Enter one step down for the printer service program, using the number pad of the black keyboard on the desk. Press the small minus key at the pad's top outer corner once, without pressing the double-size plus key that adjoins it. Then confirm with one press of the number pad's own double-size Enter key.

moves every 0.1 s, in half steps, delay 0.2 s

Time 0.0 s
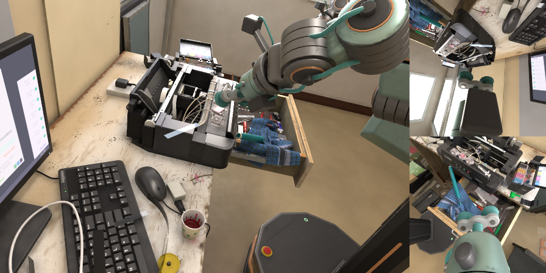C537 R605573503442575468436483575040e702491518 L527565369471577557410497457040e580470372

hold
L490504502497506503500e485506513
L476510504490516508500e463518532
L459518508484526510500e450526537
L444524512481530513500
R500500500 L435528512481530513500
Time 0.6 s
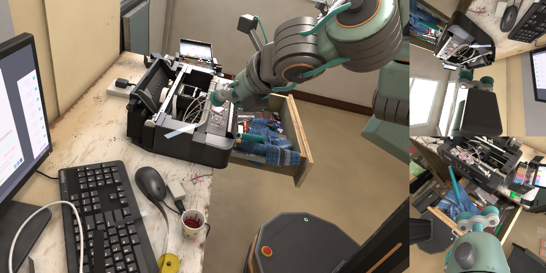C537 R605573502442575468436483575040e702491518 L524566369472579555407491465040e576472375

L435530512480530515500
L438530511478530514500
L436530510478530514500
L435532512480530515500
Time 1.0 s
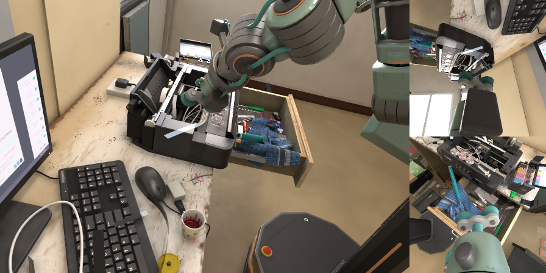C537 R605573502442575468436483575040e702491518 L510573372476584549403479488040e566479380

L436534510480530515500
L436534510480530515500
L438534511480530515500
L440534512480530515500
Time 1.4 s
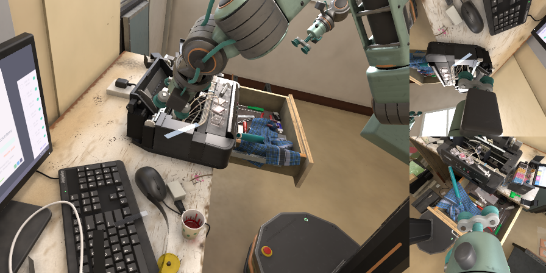C537 R605573503442575468436483575040e702491518 L497580374477588541406469514040e557486384

L440536512480530515500
L438538511480530515500
L440538510480530515500
L440540510478530514500
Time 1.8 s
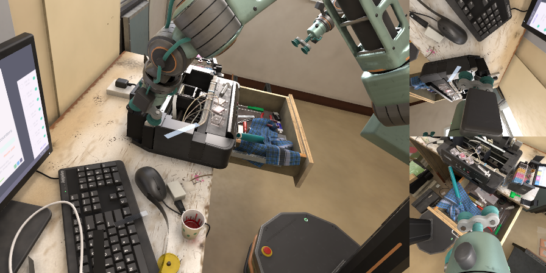C537 R605573503442575468436483575040e702491518 L483587377476591533416464539040e549495388

L442540511480532515500
L444542512480532515500
L445544510480530515500
L445546510480530515500
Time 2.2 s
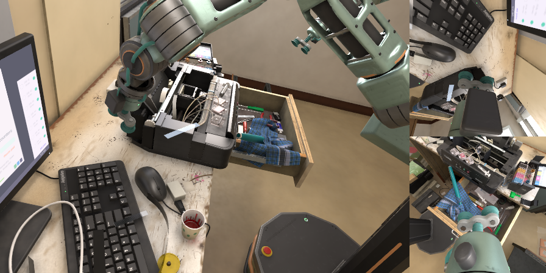C537 R605573503442575468436483575040e703491518 L471596379474593525431464563040e542506392

L447548509480530515500
L449550510480530515500
L451552511480530515500
L459548508480530515500
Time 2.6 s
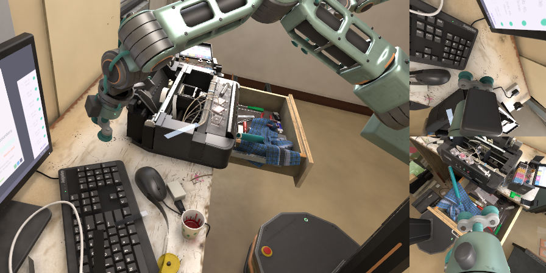C537 R605573503442575468436483575040e703491518 L459606381469593518451468581040e537518395

L467538505483528514500
L479526503486522511500
L488518503490514508500
L493510501495508506500
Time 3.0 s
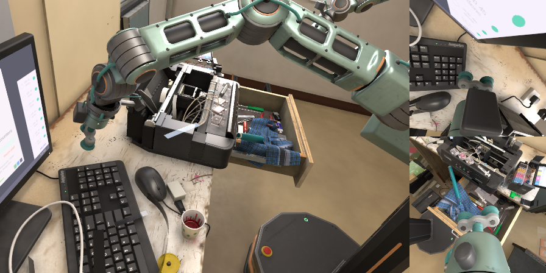C537 R605573503442575468436483575040e702491518 L451615382463592512472476593040e533530397

hold
hold
L500500500
hold
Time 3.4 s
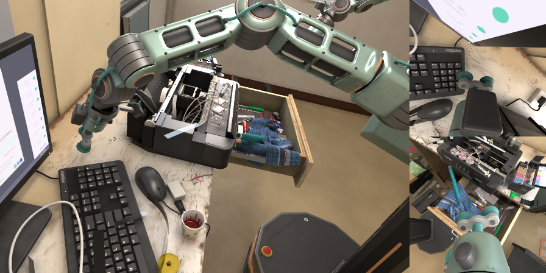C537 R605573503442575468436483575040e702491518 L449617382461591511478479595040e533534398

L500500500498500499500
hold
hold
L494508495
L482520487
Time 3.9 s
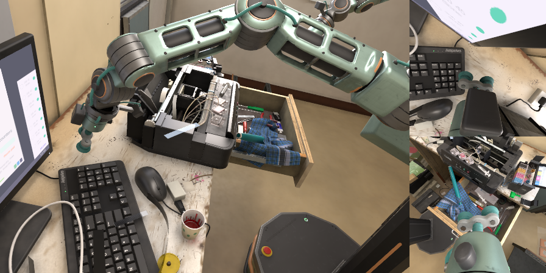C537 R605573503442575468436484575040e702491518 L449617382461591511478479595040e533534398

L474534484
L476542485
L484540488
L492532494
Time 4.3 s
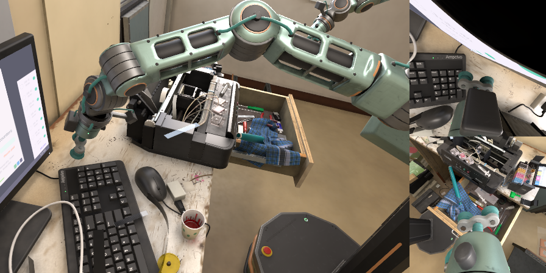C537 R605573503442575468436483575040e703491518 L445622380461592510477480595040e531539394

L496522498
L500516500
L500514500
L500512500
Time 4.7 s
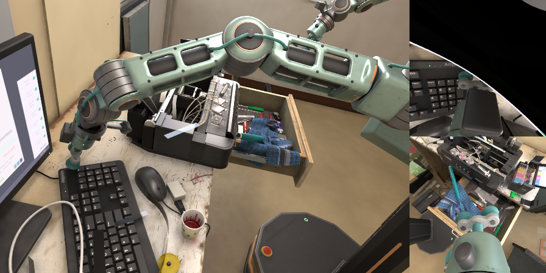C537 R605573503442575468436483575040e702491518 L444628378461591510477480595040e529545389

L500508500
L502508501
L503494499
L501472498
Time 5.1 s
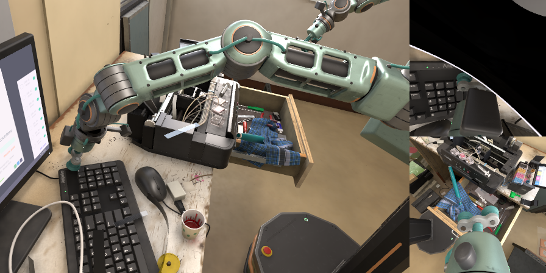C537 R605573503442575468436484575040e702491518 L443630379461591510478480595040e529547389

L518460508508498497500
L546460525518494489500e509448519
L568476534523492484500e511450525
L578496536524494482500e510458520
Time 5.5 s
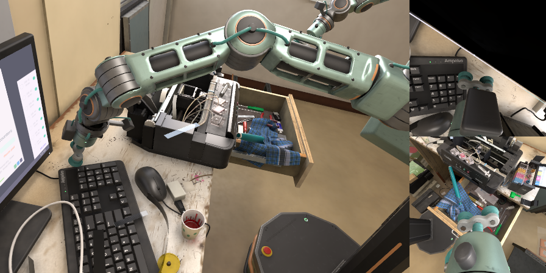C537 R604573502443575468436484575040e702491518 L446625380462592514476476594040e530543390

L563514531520496485500e506480511
L536524517513496491500
L515524507
L505520503
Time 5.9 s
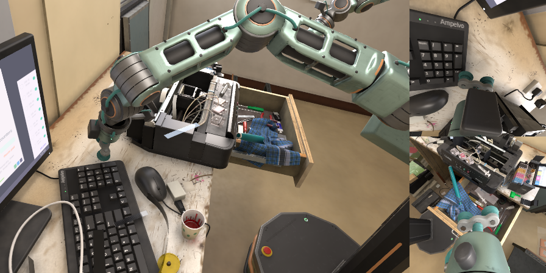C537 R605573503442575468436484575040e702491518 L460625387471592526469465588040e532534395

L502514501501500498500
L500512500
L500510500
hold
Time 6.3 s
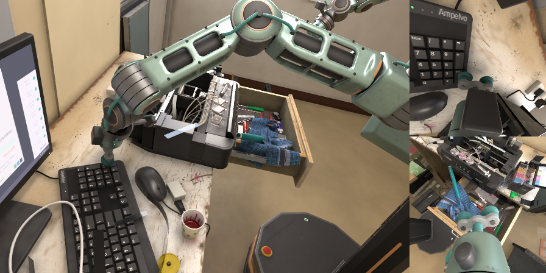C537 R605573503442575468436484575040e702491518 L461629387472592527468464588040e531536394

L500492500
L500470500
L500468500
L502482501
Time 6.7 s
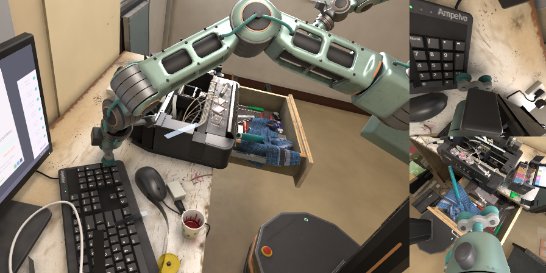C537 R605573503443575468436484575040e702491518 L461628387472592527468464588040e531537394

hold
hold
L501494498
L503462497
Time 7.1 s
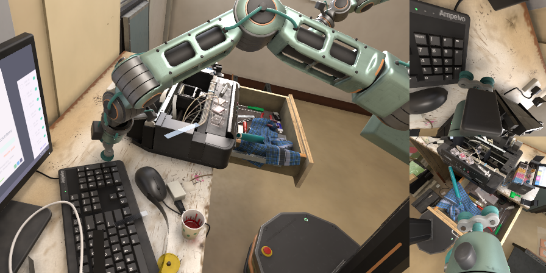C537 R605573503442575468436484575040e702491518 L461625387472592528468464588040e532534394

L507426494
L515402487
L526398477e524430505
L529404471e526436505
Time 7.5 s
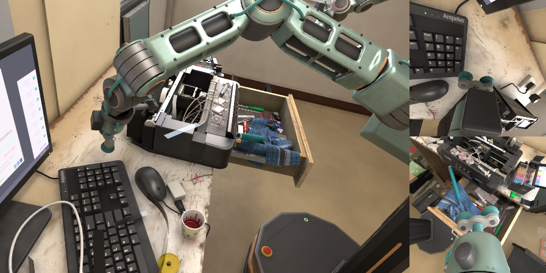C537 R605573503443575468436484575040e702491518 L462615386472592528468464588040e534528395

L528424473
L518458484
L507486494
hold
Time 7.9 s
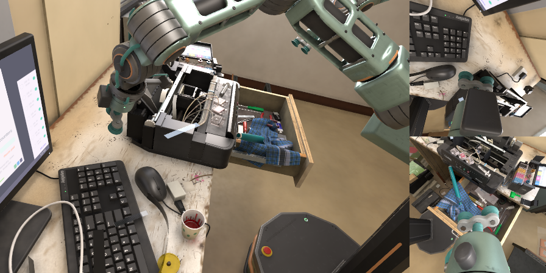C537 R605573503442575468436484575040e702491518 L468597381472592528468464588040e539514396

hold
hold
L500498500
hold
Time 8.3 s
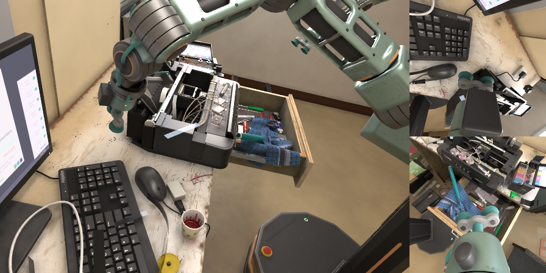C537 R605573503443575468436484575040e702491518 L468596381473592528468464588040e539513395

hold
hold
hold
hold
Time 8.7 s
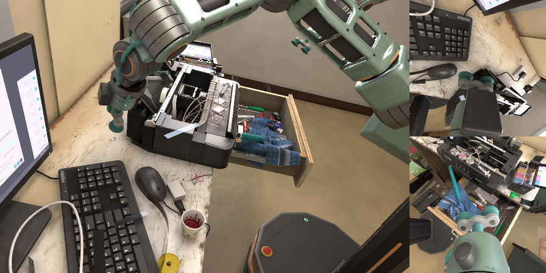C537 R605573503442575468436484575040e702491518 L468596381473592528468464588040e539513395

hold
hold
hold
hold
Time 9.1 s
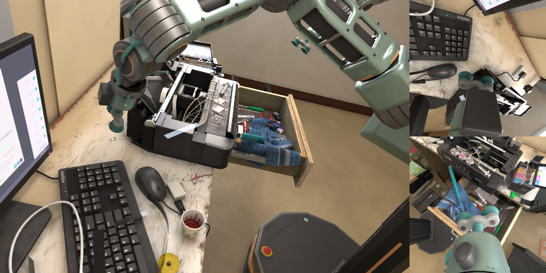C537 R605573503442575468436483575040e702491518 L468596381473592528468464588040e539513395

done
